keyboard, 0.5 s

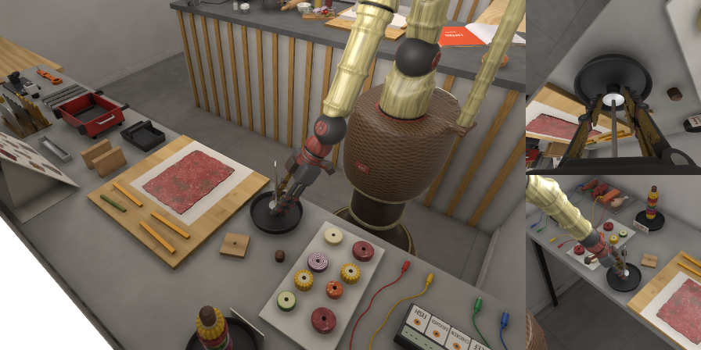R 17 708 638, -48 87 -11, 23 1 -97, 41. Base. Camera 759, -3 68 73, 100 4 0

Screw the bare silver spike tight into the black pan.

> d2 s1 e22 x9
